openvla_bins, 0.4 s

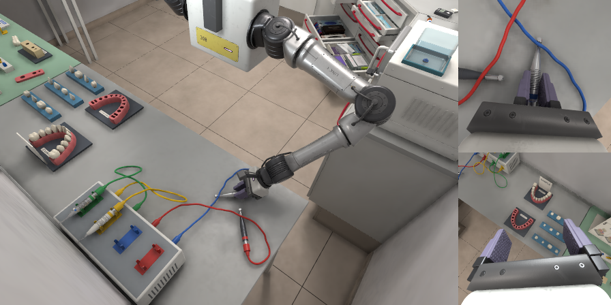R -598 -623 979, -9 99 6, -98 -7 -20, 94. L 37 139 981, -71 49 51, -10 -78 61, 18. Base. Camera 1688, 1 -62 -79

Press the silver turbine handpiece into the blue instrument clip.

128 128 128 128 128 128 255 139 128 127 128 131 132 0 128 128 128
